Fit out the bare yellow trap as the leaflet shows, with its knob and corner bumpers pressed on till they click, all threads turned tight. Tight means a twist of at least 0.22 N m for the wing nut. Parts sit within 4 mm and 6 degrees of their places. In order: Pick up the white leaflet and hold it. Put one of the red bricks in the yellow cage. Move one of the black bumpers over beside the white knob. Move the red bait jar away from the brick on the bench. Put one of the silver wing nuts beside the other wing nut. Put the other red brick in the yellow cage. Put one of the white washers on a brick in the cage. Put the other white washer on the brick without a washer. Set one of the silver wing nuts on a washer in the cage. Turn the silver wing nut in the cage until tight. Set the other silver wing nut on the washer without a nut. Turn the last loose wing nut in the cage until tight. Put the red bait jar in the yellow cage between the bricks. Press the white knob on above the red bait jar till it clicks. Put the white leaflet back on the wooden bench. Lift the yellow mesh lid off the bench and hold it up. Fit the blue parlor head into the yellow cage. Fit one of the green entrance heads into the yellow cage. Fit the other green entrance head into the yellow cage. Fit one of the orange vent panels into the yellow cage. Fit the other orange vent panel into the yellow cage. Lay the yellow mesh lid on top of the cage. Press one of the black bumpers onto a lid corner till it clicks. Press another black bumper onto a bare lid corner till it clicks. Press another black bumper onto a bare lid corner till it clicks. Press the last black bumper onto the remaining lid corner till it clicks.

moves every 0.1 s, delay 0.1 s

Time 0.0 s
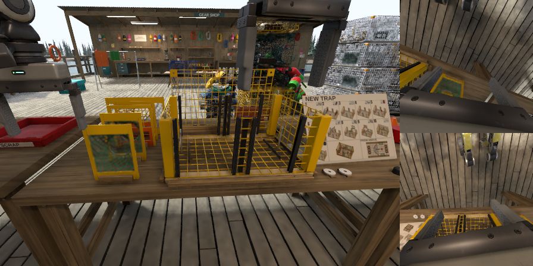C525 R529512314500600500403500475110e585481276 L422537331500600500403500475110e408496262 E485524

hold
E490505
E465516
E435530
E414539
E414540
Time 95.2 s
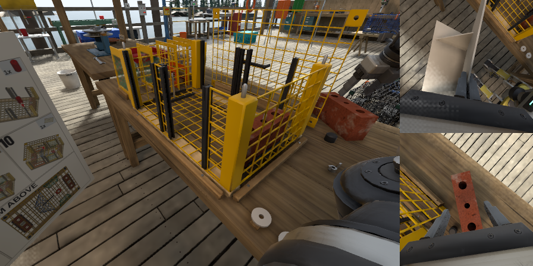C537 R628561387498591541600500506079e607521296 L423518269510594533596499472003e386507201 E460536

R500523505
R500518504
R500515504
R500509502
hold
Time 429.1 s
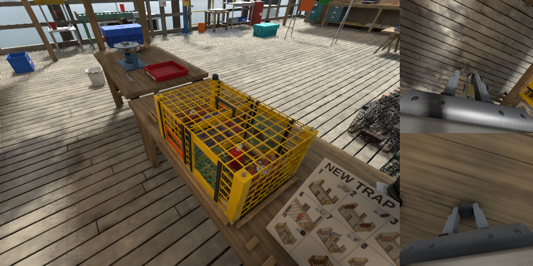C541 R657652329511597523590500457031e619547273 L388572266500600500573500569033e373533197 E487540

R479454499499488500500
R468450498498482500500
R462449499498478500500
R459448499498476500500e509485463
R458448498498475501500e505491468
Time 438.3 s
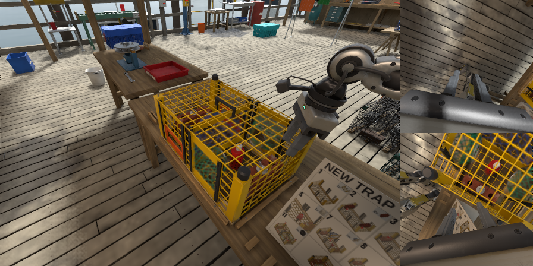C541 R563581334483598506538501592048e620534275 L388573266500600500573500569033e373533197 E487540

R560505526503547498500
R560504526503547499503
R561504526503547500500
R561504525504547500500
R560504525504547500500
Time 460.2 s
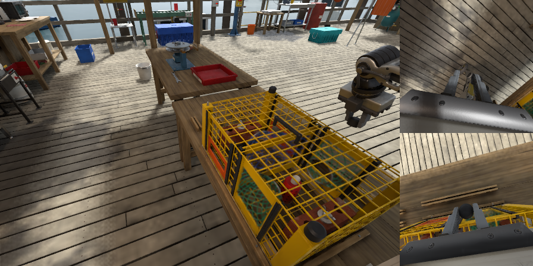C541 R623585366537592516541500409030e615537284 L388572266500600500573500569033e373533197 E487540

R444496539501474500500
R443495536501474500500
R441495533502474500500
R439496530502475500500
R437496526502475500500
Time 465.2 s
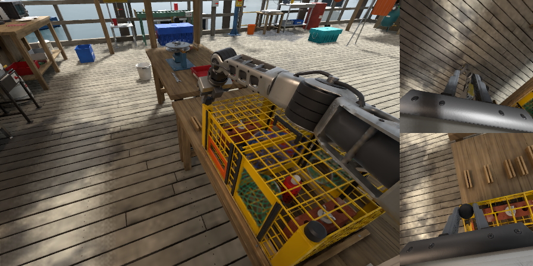C541 R507589406482586547593500536030e552542317 L388572266500600500573500569033e373533197 E487540

R500504500
R500506500
R500506500
R500505500
R500506500
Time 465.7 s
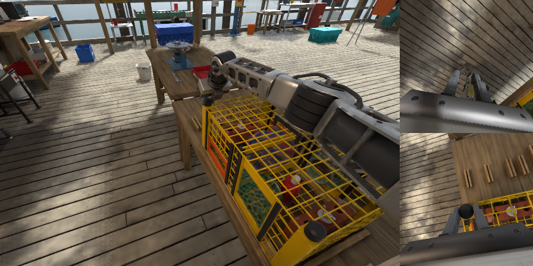C541 R507591406482586547593500536030e552543317 L388572266500600500573500569033e373533197 E487540

R500508500
R500510500
R500512500
R500513500
R500514500499500500500
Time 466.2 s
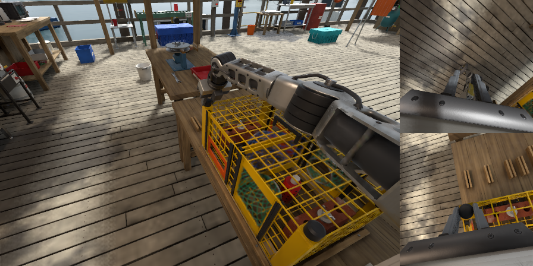C540 R507591407481586548593500536030e552543317 L388572266500600500573500569033e373533197 E487540

R500515500
R500516500
R500518500
R500519500
R501520500
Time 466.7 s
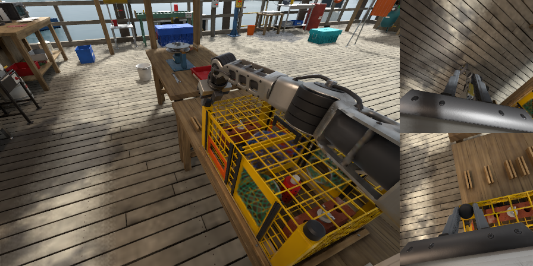C540 R507592407481585549593500536030e552543318 L388572266500600500573500569033e373533198 E487540

R500520500
R500521500
R500523500
R500524500
R500525500
R500526500
R500527500
R500529500
R500530500
R500504504499500500500
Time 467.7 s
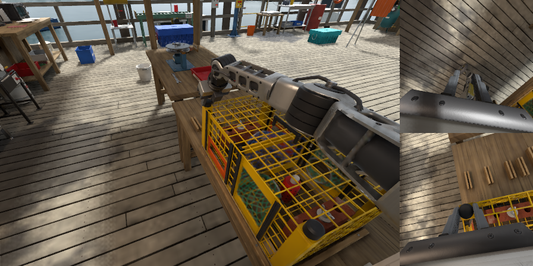C540 R507592407480584550593500536030e552544318 L388572266500600501573500569033e373533198 E487540

hold
hold
hold
hold
hold
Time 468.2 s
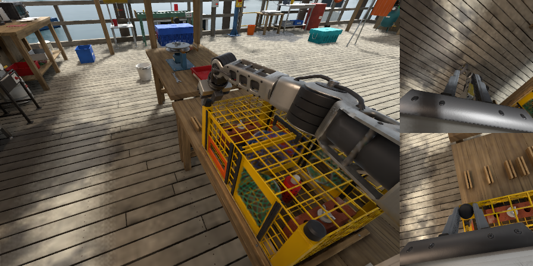C540 R507592406481585549593500536030e553543317 L388572266500600500573500569033e373533197 E487540

R500502501500500500500
hold
hold
hold
R500501501
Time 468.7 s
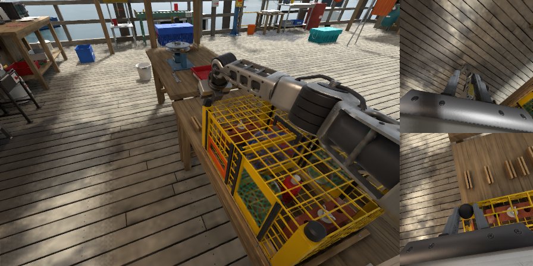C541 R507592406481585549593500536030e554543317 L388572266500600500573500569033e373533197 E487540

hold
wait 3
R500501500500500500518
hold
hold
R500500500
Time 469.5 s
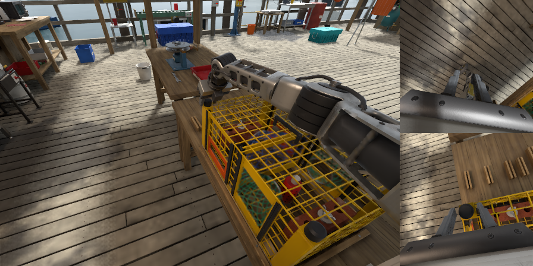C541 R507592406481585549593500536048e554543317 L388572266500600500573500569033e373533197 E487540

R500494500
R501485500499500500500
R506475493498499499500
R512469482497498497500
R521472469495497495500
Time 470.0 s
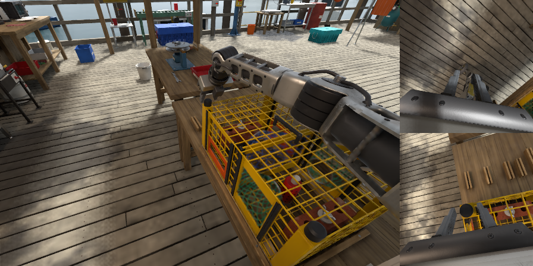C541 R508586405481586548593500537048e556541317 L388572266500600500573500569033e373533197 E487540

R528483456493496493500
R533491449492495493500
R535493446492494493500
R535493446492494492500
R534493446491494492500
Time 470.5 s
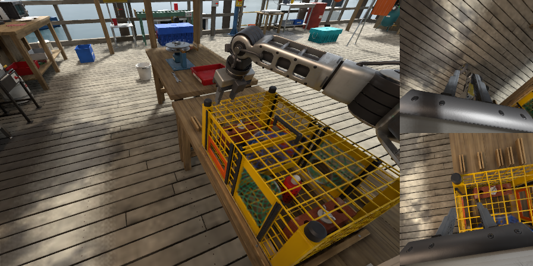C541 R523576382488592537589494544048e581536312 L388572266500600500573500569033e373533197 E487540

R534493446491494493500
R535493446491494495500
R534493446491493496500
R534492446490493496500
R533492446490493497500
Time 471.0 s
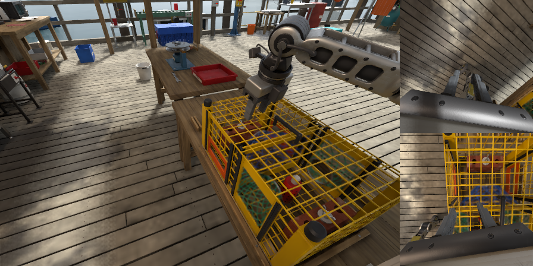C541 R543572350496598521582492557048e604534297 L388572266500600500573500569033e373533197 E487540

R533492446490493497500
R532493448490494497500
R530493452491494498500
R524497461492495498500
R517505473494497499500
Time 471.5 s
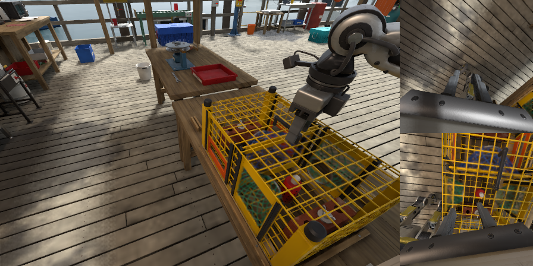C541 R560567323499600505575498566048e618532280 L388572266500600500573500569033e373533197 E487540

R509508485496498500500
hold
hold
R500500500
hold
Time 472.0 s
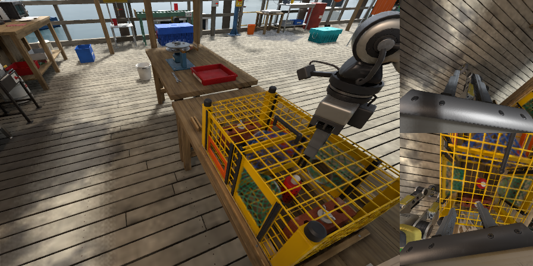C541 R563570318500600500573500568048e620532276 L388572266500600500573500569033e373533197 E487540

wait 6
R499500501
hold
R500500500
hold
hold
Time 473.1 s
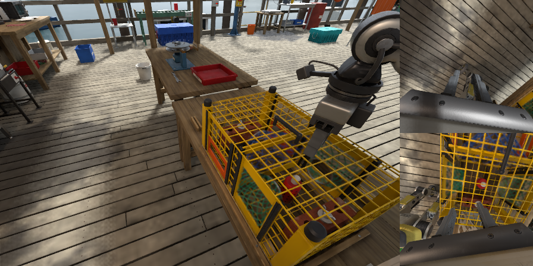C541 R563570318500600500573500568048e620532276 L388572266500600500573500569033e373533197 E487540

hold
hold
hold
hold
hold
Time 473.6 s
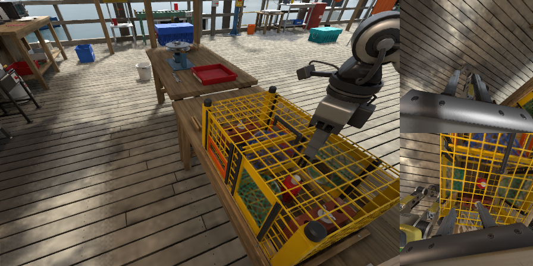C541 R563570318500600500573500568048e620532276 L388572266500600500573500569033e373533197 E487540

hold
hold
hold
hold
hold
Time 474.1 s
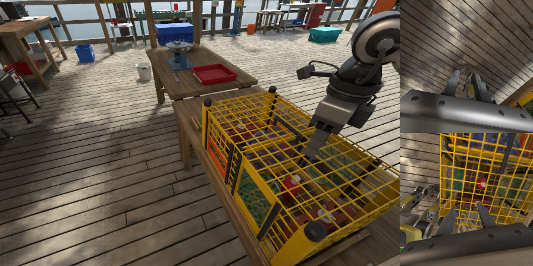C541 R563570318500600500573500568048e620532276 L388572266500600500573500569033e373533197 E487540

done
